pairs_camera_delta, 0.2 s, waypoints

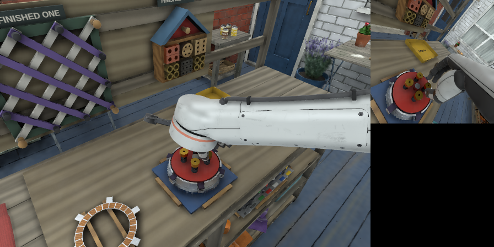R 68 75 660, 3 68 74, 44 -67 60, 29, tips 22 41 176, 34 92 178, 9 92 178, -14 57 94, -30 55 85. Base. Camera 614, 3 -78 -63

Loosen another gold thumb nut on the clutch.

position x=+1 y=+9 z=+7 rotation rx=-0.1 ry=+2.8 rz=+1.3 grip=-1 thumb thumb_x=+0 thumb_y=+0 thumb_z=+0 index index_x=+0 index_y=+0 index_z=+0 middle middle_x=+0 middle_y=+0 middle_z=+0 ring ring_x=+0 ring_y=+0 ring_z=+0 little little_x=+0 little_y=+0 little_z=+0 | base forward=+0 left=+0 turn_left=+0.0
